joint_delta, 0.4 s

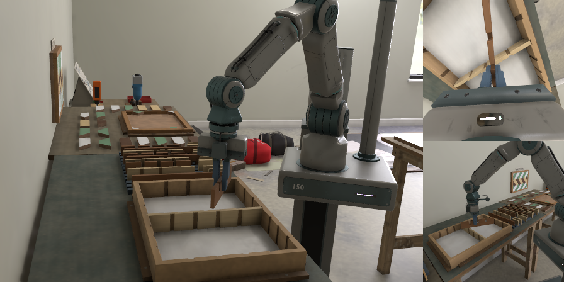R joints 15 30 -19 101 13 51 -39, 510 -248 111, 2 1 -100, 0 100 1, 8. Torso joints 486. Base. Camera 1538 -55 502, -94 -20 -26, -22 97 5

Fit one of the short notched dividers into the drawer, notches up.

R454537561432475518442492 B500500500
